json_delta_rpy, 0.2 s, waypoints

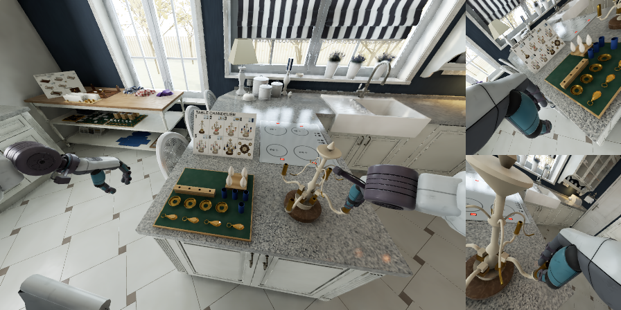R 535 -326 208, 7 2 -100, 76 -65 4, 9, tips 22 44 152, 31 73 154, 6 75 153. L 427 559 202, 0 0 -100, -96 26 1, 34, tips 21 -31 153, 30 -85 155, 6 -85 155. Base. Head 13 40. Camera 129 19 697, 75 17 -64, 22 -98 0

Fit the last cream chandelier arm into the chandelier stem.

{"right": {"position": {"x": 1.5, "y": 2.8, "z": -4.9}, "rotation": {"roll": -0.1, "pitch": -0.4, "yaw": 0.1}, "grip": 0.00, "thumb": {"thumb_x": 3.2, "thumb_y": 21.0, "thumb_z": -8.0}, "index": {"index_x": -1.7, "index_y": -13.3, "index_z": -5.1}, "middle": {"middle_x": 0.3, "middle_y": -7.5, "middle_z": -3.0}}, "left": {"position": {"x": -0.5, "y": 0.0, "z": 0.0}, "grip": 0.30, "thumb": {"thumb_x": 0.2, "thumb_y": 0.5, "thumb_z": -0.9}, "index": {"index_x": 0.0, "index_y": 0.6, "index_z": 0.1}, "middle": {"middle_x": 0.1, "middle_y": -0.5, "middle_z": 0.1}}, "base": {"forward": 0.2, "left": -0.1, "turn_left": 0.0}, "head": {"pan": -0.1, "tilt": 0.0}}
